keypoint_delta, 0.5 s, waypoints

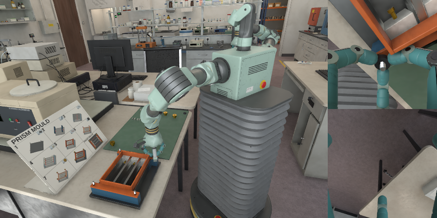R 491 319 1373, 0 100 0, -98 0 22, 142, tips 0 -82 147, 71 41 147, -71 41 147. L -83 633 750, -1 100 1, -93 -1 36, 17, tips 0 17 132, 14 -8 132, -15 -8 132. Base. Camera 692, -3 44 90, 100 6 0

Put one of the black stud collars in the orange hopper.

R500500500500500500500500500 L500501500495500501504501498t500502500i500499500m500499500 B500500500
